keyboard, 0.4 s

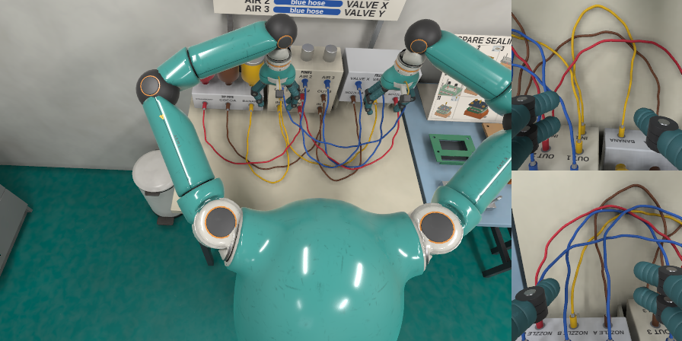R 375 692 619, 0 100 3, -100 0 0, 60, tips 0 -39 146, 12 38 147, -12 38 147. L 69 688 627, 2 100 4, -100 2 2, 60, tips 0 39 145, 12 -38 147, -12 -38 147. Base. Camera 951, 2 86 51, 100 -2 0

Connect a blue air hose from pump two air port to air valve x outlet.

R> d2 r3 s10 L> a7 r3 s10 q1 j1
